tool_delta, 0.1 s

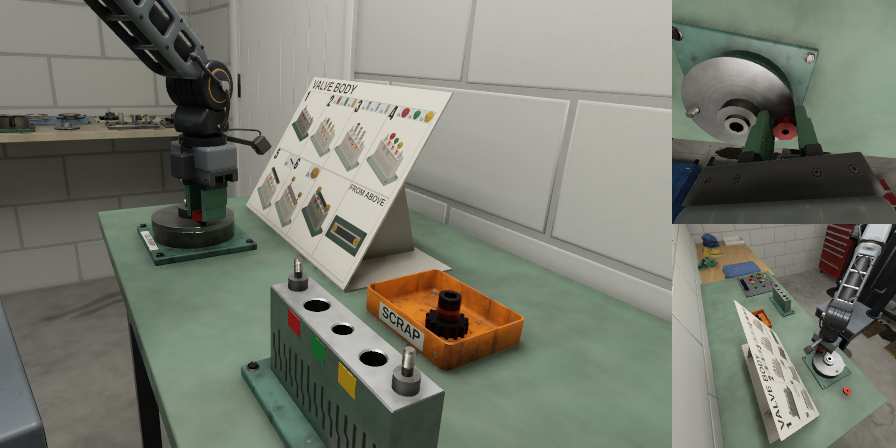R -193 228 706, 1 100 -1, 77 -1 -64, 28. Camera 297, 1 33 95, 100 -4 0

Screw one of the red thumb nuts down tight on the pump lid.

R499503502500500535494
